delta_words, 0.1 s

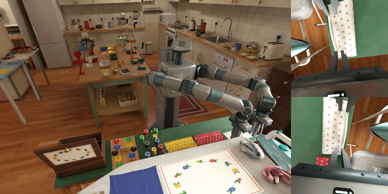R 566 819 740, 1 100 0, 25 0 -97, 14. L 715 819 785, -1 100 0, -26 0 97, 14. Base. Camera 1633, -2 54 84, 100 3 0

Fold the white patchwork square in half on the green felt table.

R away 3 tipaway 0 open 6 L left 1 down 1 away 3 open 6 B500500500
